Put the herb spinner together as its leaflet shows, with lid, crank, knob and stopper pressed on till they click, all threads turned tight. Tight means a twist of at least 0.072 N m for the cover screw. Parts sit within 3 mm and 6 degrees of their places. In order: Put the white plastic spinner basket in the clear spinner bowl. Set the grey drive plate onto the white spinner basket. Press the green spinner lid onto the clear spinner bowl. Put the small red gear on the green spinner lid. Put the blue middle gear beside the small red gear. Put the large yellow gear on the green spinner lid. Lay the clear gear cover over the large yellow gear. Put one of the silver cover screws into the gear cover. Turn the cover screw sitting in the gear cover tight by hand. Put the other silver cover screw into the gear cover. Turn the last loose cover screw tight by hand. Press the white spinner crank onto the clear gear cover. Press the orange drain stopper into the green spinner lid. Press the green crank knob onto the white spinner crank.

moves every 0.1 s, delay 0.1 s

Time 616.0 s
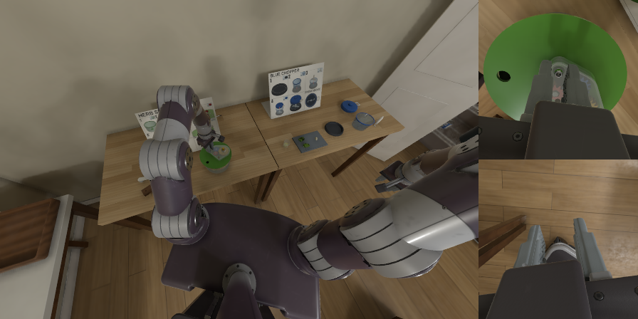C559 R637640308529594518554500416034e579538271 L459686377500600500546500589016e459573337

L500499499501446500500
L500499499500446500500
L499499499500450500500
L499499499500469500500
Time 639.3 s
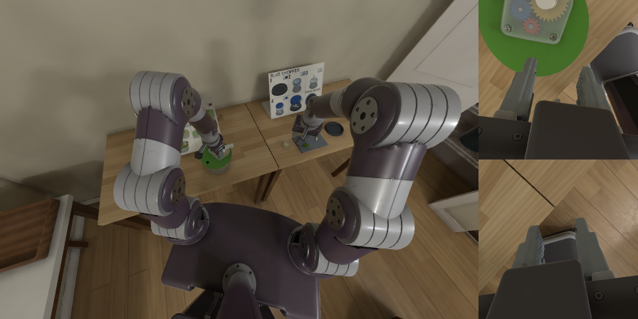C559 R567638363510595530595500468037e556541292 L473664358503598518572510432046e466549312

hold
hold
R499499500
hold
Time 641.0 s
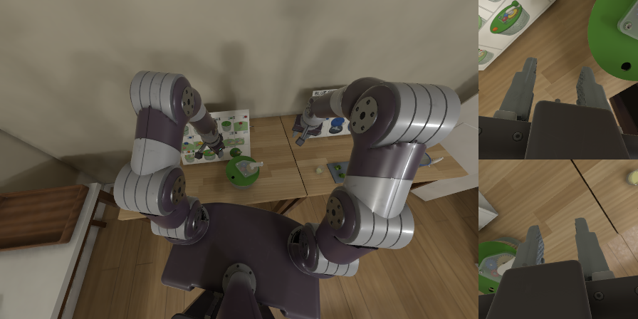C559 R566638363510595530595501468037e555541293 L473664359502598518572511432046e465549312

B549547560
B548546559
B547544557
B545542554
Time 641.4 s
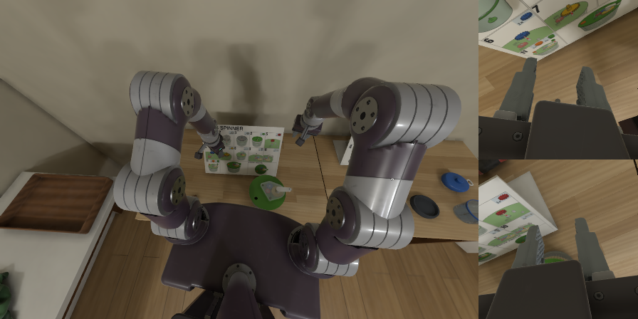C559 R567638363510595530595500468037e556541291 L473664358503598518572510432046e466549311

B541539550
B537534545
B533530540
B527525532
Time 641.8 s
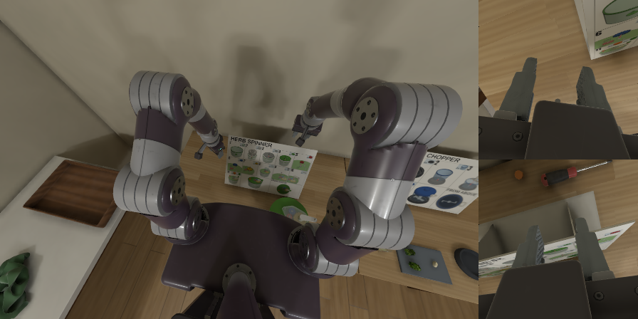C559 R567638362510595530595500468037e556541291 L473664358503598518572510432046e466549311

B521519524
B514512517
B507506509
hold
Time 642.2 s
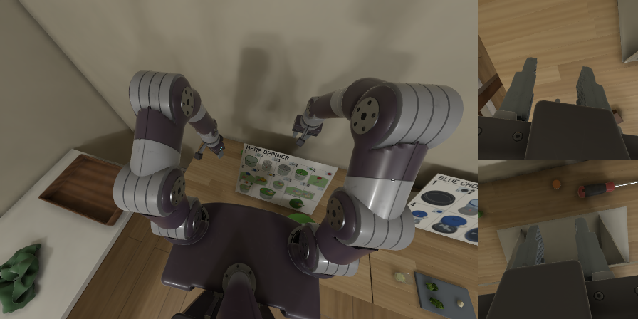C559 R567638362510595530595500468037e557541290 L474664357503598518572510432046e467549310

hold
hold
hold
hold
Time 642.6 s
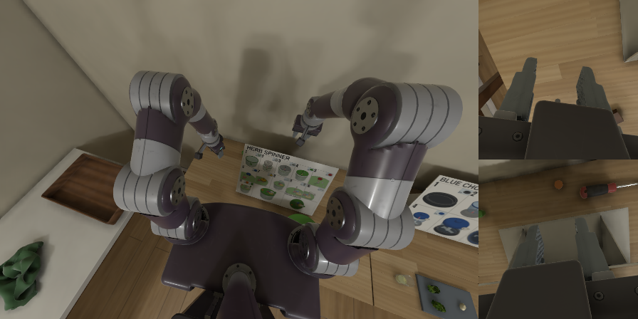C559 R567638363510595530595501468037e556541293 L473664359503598518572511432046e465549312

hold
hold
hold
R503508505498500501500 L507506505500499499500
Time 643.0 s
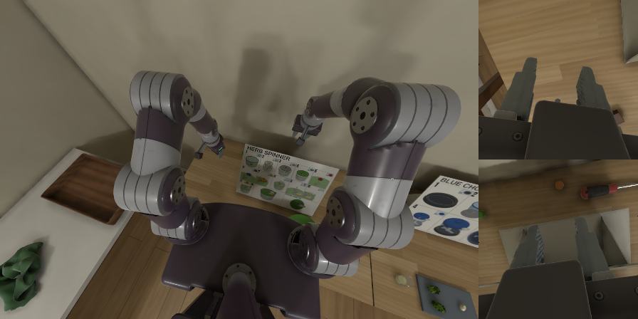C559 R567638363510595530595500468037e556541292 L473664358503598518572510432046e466549311

R505517514496500501500 L514514515
R506524522494500502500 L520522523499498498500
R507528525493499502500 L525527528500497497500
R507530523494499502500 L528529529500497496500
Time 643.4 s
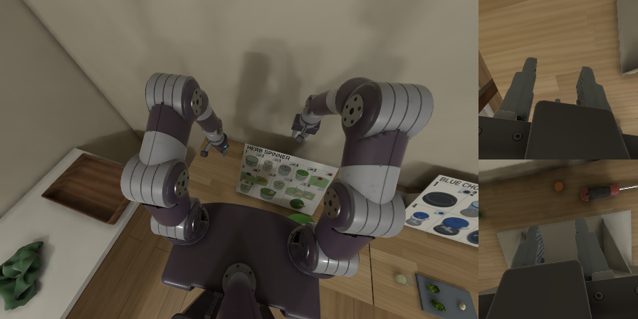C559 R569644369508597524595500468037e558547302 L479670365504598517574509433046e469555320

R505530517496500502500 L529528528501497496500
R503530509498500501500 L530527526501497496500
R501531503 L531527525501497496500
R500533499 L532528525502497496500
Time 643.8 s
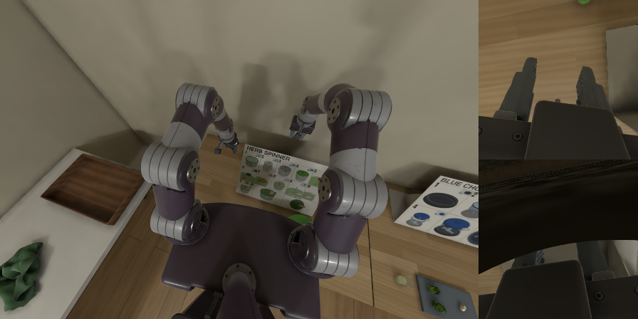C559 R571658377505599516595500468037e560560313 L491683377508598516577504437046e476569330

R500533498 L532529524502497496500
R500533499 L525529519502498496500
R499534498500500500500 L516529511
R499533498 L508524505501499498500
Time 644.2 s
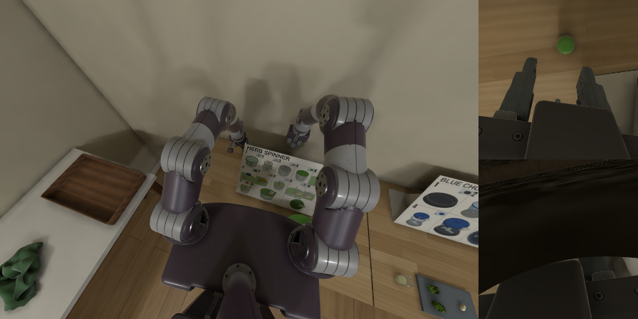C559 R571673378505599516595500468037e561569319 L504697387512598518580501440046e483585338

R499533498 L503519501
R499534497 L500511500
R499533498
R500533498
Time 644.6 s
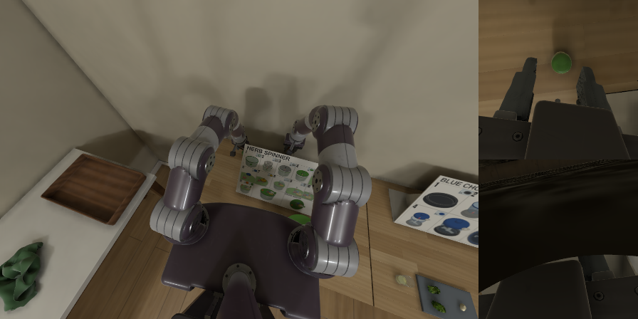C559 R571687377505599516595500468037e562580324 L506705389513597518581500441046e484593340

R500532498
R500527498 L500499498
R499521498
R499511498
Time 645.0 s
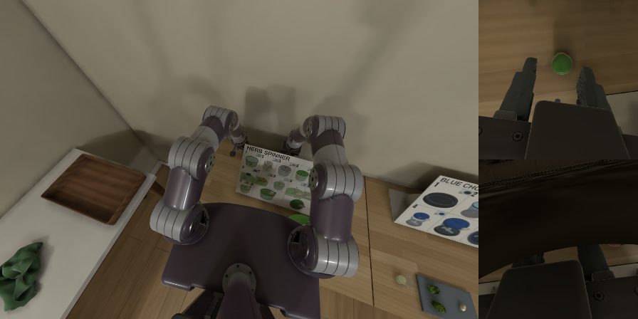C559 R571703377505599516595500468037e562591327 L506705389514597519581500441046e484593340

hold
hold
R500499499
hold
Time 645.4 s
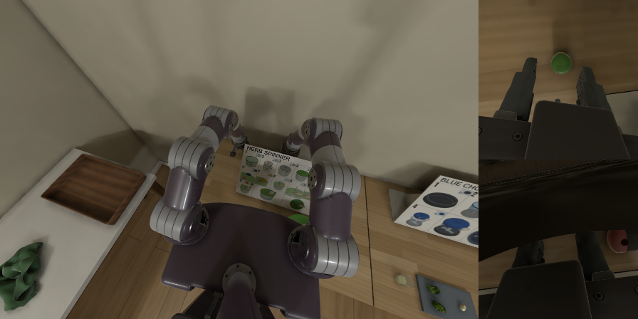C559 R571706377505599516595500468037e562594328 L506705389514597519581500441046e484593340

R500503501 L502502500
R501510504 L505508501
R502514505 L505511501
R501514502 L503512500
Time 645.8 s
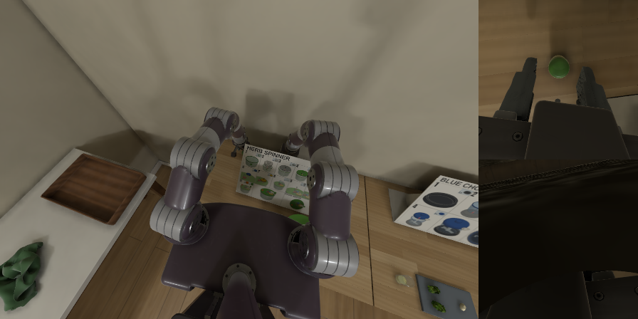C559 R571709379505599516595500468037e563596329 L508708390513597518580500441046e485595340

R500509499 L500512499
R499503499 L499511499
L499508498
hold
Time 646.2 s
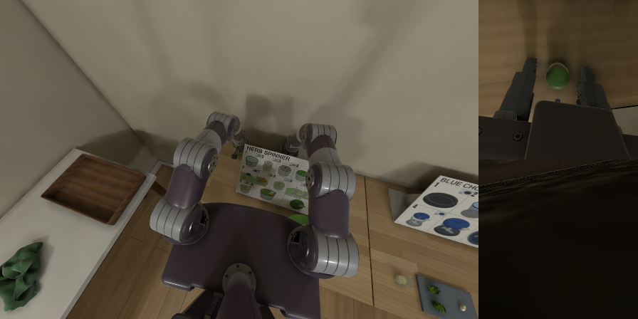C559 R571713379505599516595500468037e563601329 L508714389513597518580500441046e485601341

hold
hold
R500499499500500500463 L499500499500500500460
L499500499500500500460
L500499499501500500462
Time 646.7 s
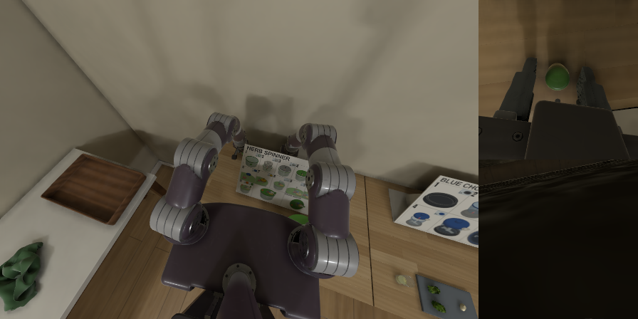C559 R571713379505599516595500468023e563601329 L508714390514597518581500441038e485602341

hold
hold
hold
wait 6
R499488498 L499488499
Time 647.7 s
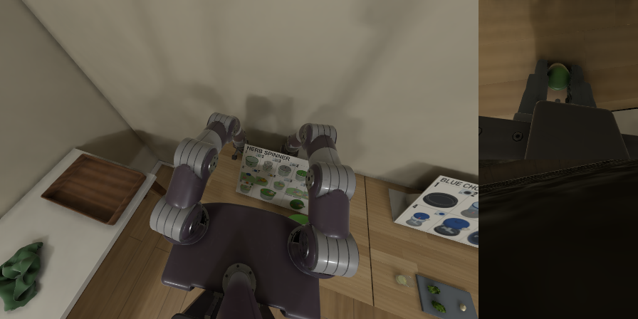C559 R571713379505599516595500468022e563601329 L508714389513597519580501441024e486601341

R499476497 L496476499
R498467496 L489467497500497500500
R498462495 L481463495499493500500
R499459497 L472463494499491500500
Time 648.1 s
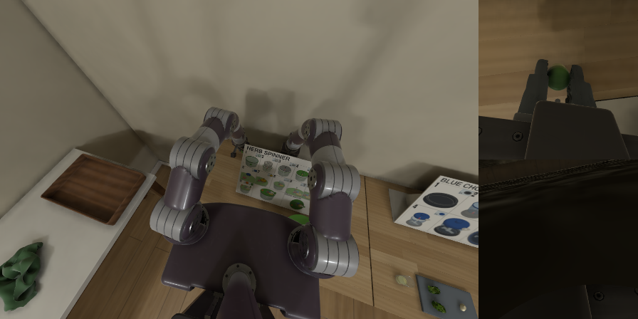C559 R571704378505598517595500468022e562592328 L506705389513597520582501442024e484593339

R499458499 L465465494500489501500
R499457500 L462466494500487501500
R500457500 L462466493500487501500
R500457500 L463466493501487501500
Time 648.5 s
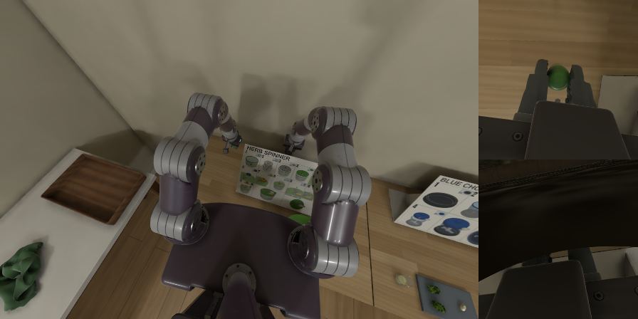C559 R571686378505598517595500468022e562578323 L492690387510597522590501457024e476577336

R500457500 L463466493502487501500
R500457500 L464468494502488501500
R500457499 L467470494502488500500
R499459497500500500500 L474476495501490500500
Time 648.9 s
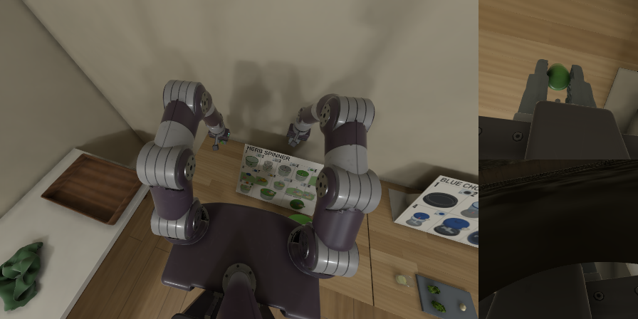C559 R571667378505598517595500468022e561565317 L476675385505596527597502474024e467564329

R496461493501499500500 L481483496501493501500
R491463484502498499500 L490491498
R486464475503497499500
R483467469503496499500
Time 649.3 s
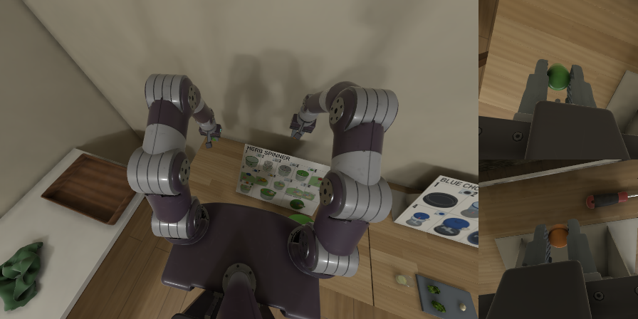C559 R569650374506598519595500470022e559554308 L468668383502596528599502485024e463558324

R482470469503496499500 L500499499500500500500
R485476475503496499500
R490484482
R495492491500499500500
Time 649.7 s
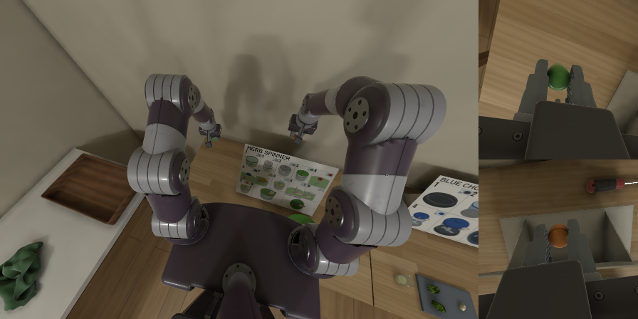C559 R561638362506596526597500476022e555542293 L468668384502596528599503485024e463558325

hold
hold
hold
hold
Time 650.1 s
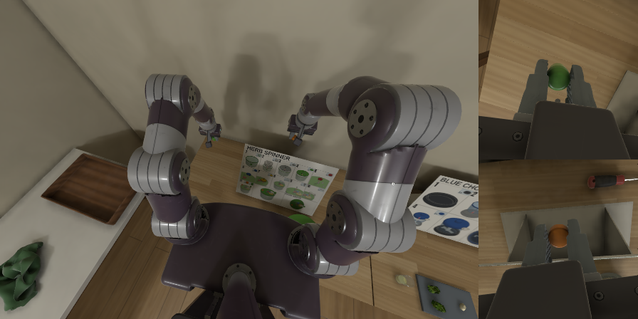C559 R560636360506596526597500477022e554540290 L468668384502596528599503485024e463558325

hold
R500499498 L500498498
R501499498 L501498498
L501499498
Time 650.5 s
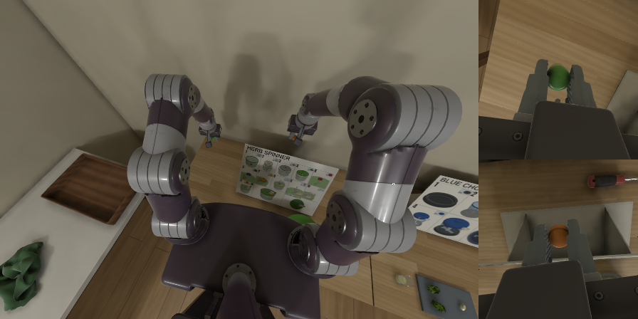C559 R560636360506596526597500477022e554540290 L468668384502596528599503485024e463558325

hold
hold
hold
B496498499
B488494498
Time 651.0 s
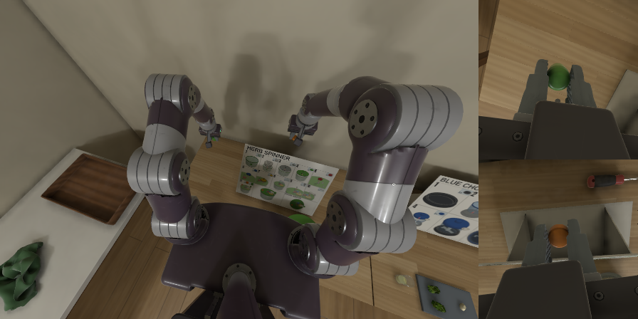C559 R560636360506596526597500477022e554540290 L468668383502596528599503485024e463558324

B480489496
B473485494
B465482493
B458478492
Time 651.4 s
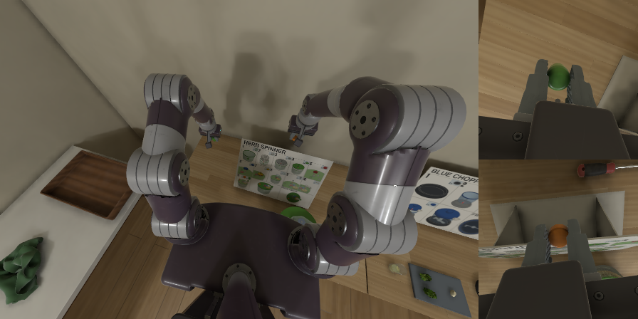C559 R560636359506597525597500477022e554540290 L468668382502596528599502485024e463557325

B453475490
R500499499 B448473489
B445471488
B442469488
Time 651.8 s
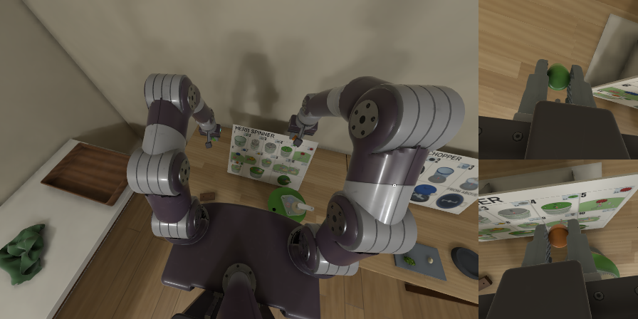C559 R560636359506596526597500476022e553540292 L468668383502596528599503485024e462558327

B440469488
B441469488
B441469488
B442470488
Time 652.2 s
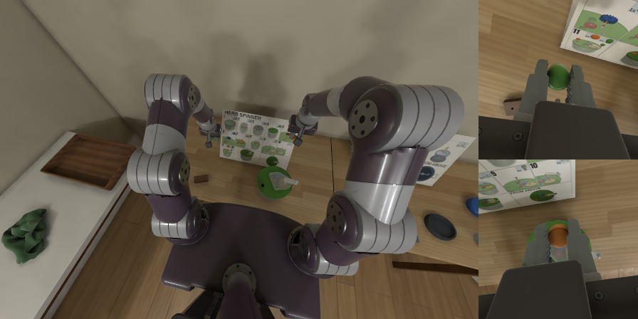C559 R560636360506596526597500477022e553540294 L468667383502596528599503485024e462558328

B446471488
B450474489
B455476491
B461479492
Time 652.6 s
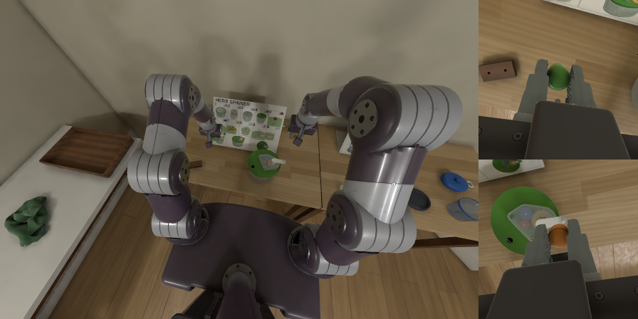C559 R560636360506596526597500477022e553540294 L467667384502596528599503485024e462558328

B468483493
B476488495
B484491497
B492495498
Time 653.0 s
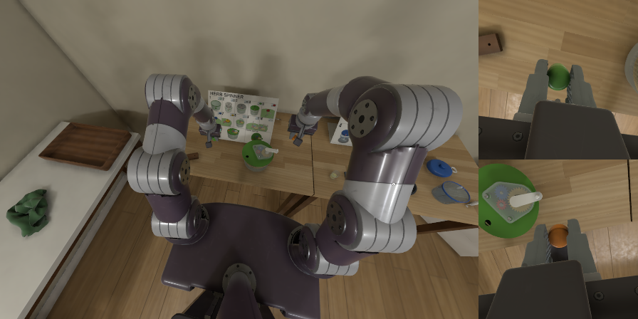C559 R560636361506596526597500477022e553540293 L468667384502596529599503485024e462558327

hold
hold
hold
hold
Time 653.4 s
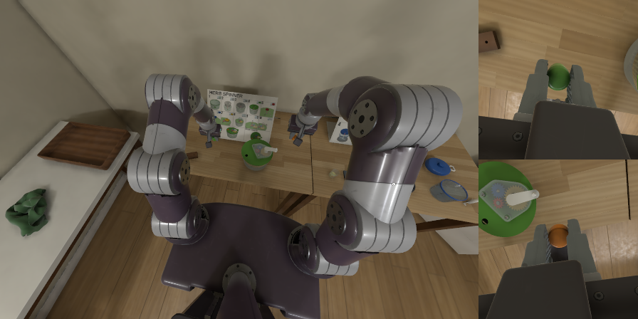C559 R560636360506597525597500477022e554540290 L468668383502596528599503485024e463558324

hold
hold
hold
hold
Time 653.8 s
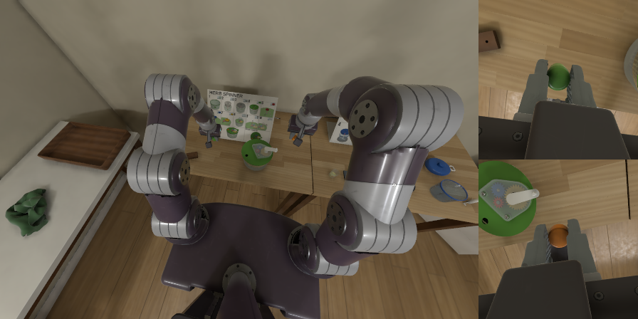C559 R560636360506596526597500477022e554540290 L468667383502596528599503485024e463558325

hold
R498500499
R491506500501497500500
R482514503502493500500
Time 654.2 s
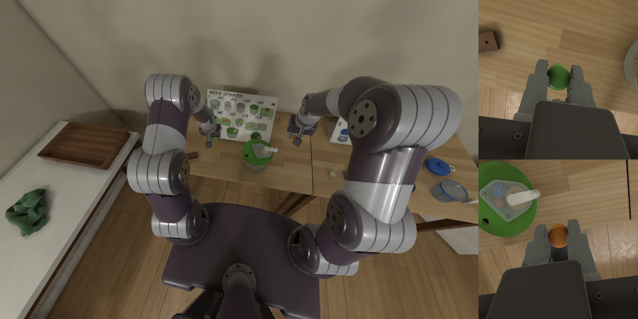C559 R559636360506596526597500477022e554540290 L468668383502596528599503485024e463558324

R472521507503490500500
R465526509504488500500
R462528509504487501500
R461529508503486501500
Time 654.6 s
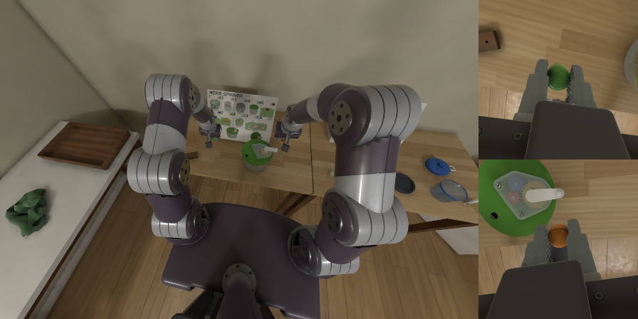C559 R547647364502595530600500493022e550544296 L468668383502596528599503485024e463558324

R461529507501486501500
R460530507499487500500
R461530507497488500500
R461531507495488500500
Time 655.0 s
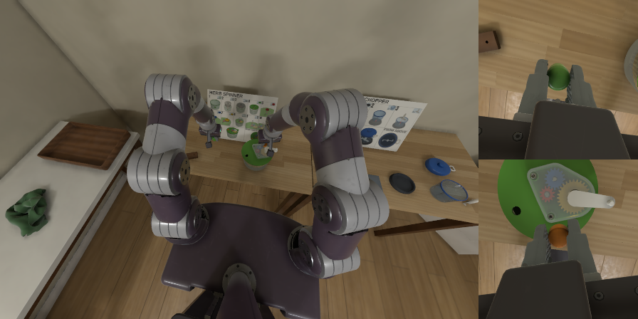C559 R529660368497596529599499512022e542553305 L468668383502596528599503485024e463558324

R462531506493487499500
R465531505493488499500
R474530504496491499500
R483529502498495500500
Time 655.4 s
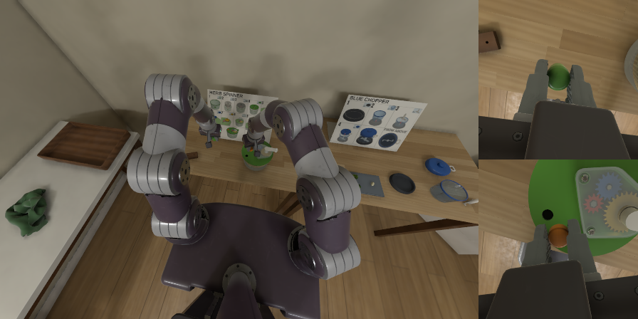C559 R514674371495598518595500530022e533567314 L468668383502596528599503485024e464558324

R491524500499497500500
R497519499
R500511499
hold
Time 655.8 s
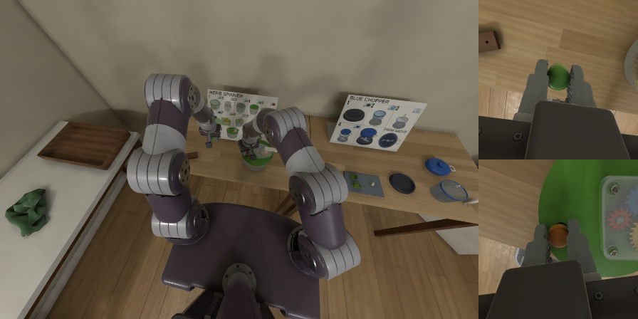C559 R510685371495599516594500534022e529576319 L468668383502596528599503485024e464558324

hold
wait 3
R502499500
hold
hold
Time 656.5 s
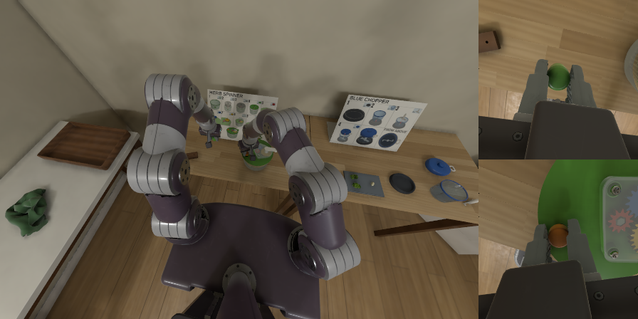C559 R510685372495599516594500534022e529577319 L468668383502596528599503485024e464558324

hold
R501500498
R501501498
R501503498
R501504498
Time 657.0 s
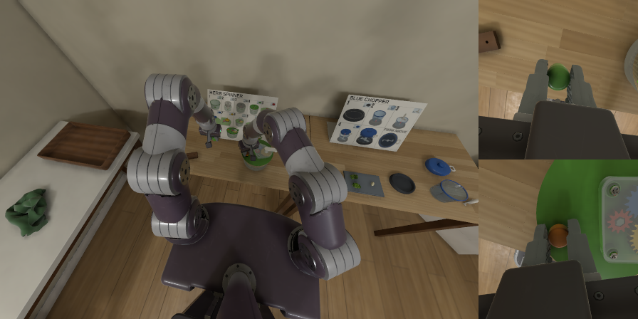C559 R510685372495599516594500534022e529577319 L468668383502596528599503485024e464558324

R501503498
R501503498
R501503498
R501503499
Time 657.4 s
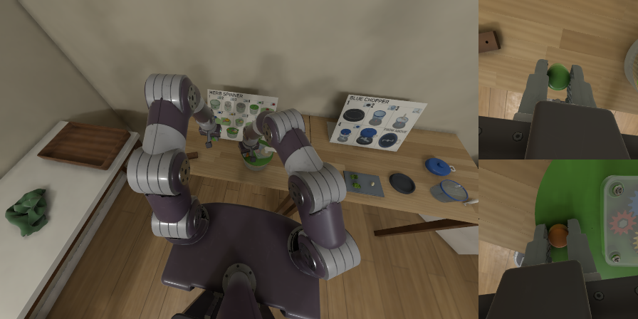C559 R510688371495599516594500534022e529579320 L468668383502596528599503485024e464558324

R501503499
hold
hold
hold
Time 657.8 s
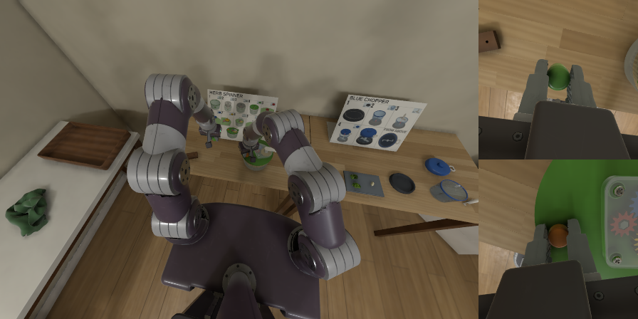C559 R510688372495598517594499534022e529579320 L468668383502596528599503485024e464558325

R501503498
R501505498
R501506498
R501507498
R501508498
R501509498
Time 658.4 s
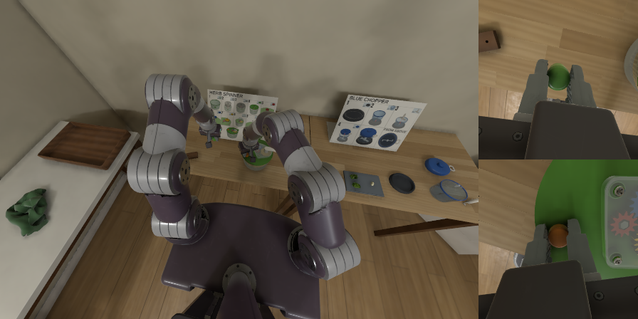C559 R510688372495598517594499534022e528580321 L468668384502596528599503485024e464558325

R501509498
R501508498499500500500
R501507498
R502504498
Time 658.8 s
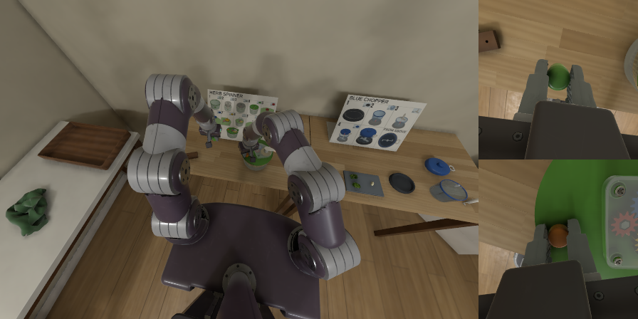C559 R510688372494598517594500534022e528580321 L468668384502596528599503485024e464558325

R501502498
R501500498
hold
hold
